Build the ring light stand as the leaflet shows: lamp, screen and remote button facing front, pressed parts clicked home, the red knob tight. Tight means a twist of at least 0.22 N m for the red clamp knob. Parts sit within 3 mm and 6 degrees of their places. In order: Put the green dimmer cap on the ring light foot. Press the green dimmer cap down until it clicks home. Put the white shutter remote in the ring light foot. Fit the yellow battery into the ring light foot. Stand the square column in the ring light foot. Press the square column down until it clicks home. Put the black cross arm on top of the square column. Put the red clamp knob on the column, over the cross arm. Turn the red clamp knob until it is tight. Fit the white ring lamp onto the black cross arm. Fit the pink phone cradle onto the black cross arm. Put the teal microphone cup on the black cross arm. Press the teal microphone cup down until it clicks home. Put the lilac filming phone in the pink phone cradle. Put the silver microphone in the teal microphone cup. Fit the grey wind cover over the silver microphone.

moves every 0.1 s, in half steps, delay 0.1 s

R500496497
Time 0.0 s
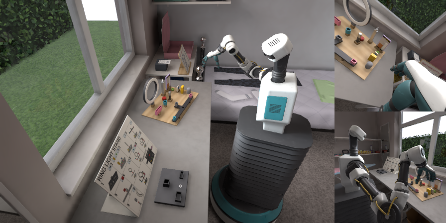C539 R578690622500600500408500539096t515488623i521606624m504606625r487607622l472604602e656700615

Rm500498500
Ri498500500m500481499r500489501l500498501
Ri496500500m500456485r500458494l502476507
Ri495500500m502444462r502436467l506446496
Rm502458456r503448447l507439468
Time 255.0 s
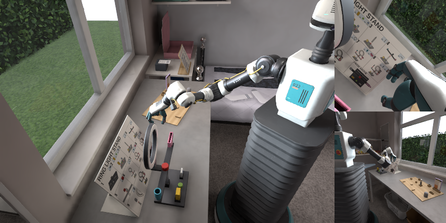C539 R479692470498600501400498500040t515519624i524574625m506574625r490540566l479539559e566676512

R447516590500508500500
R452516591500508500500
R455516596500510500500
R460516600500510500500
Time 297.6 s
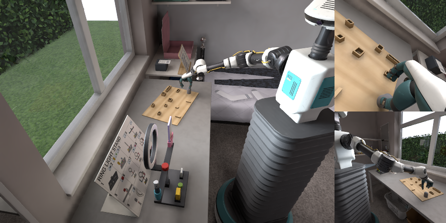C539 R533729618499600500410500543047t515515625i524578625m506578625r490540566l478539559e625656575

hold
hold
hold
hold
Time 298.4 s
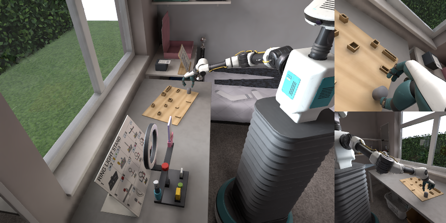C539 R536731621500600500411500545047t515515625i524578625m506578625r490540566l478539559e626659574

R502538497
R501534496
R502522497
R502510497
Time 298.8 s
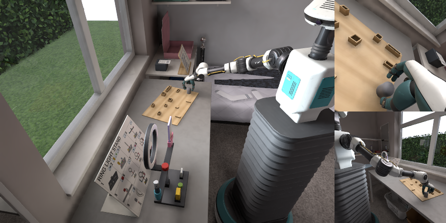C539 R537739621500600500411500545047t515515625i524578625m506578625r490540566l478539559e623665570

hold
hold
hold
hold
Rt501509500i497493500m498493500
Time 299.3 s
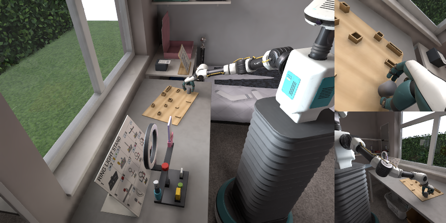C539 R537741622500600500411500545047t515515625i524578625m506578625r490540566l478539559e622666568

Rt502518500i498491502m497490503
Ri499491502m498490503
Ri500490501m499489501
Rt501513498i500490500m500486499
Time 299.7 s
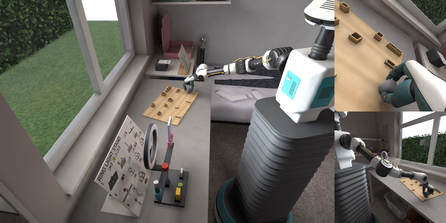C539 R536741622500600500411500545029t517527626i522571627m503571629r490540566l478539559e622666568

Rt501520496m501485498
Rt501527493i499490500m501484496
Rt500530491i499489499
Rt499531490i499488498
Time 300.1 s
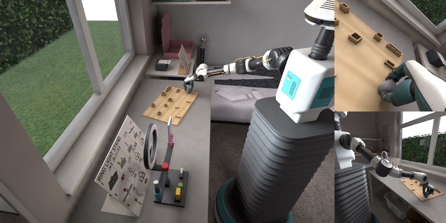C539 R536740622499600500410499545026t518527626i523569629m502568630r490540566l478539559e622666569

Rt498531490
hold
hold
R500490493
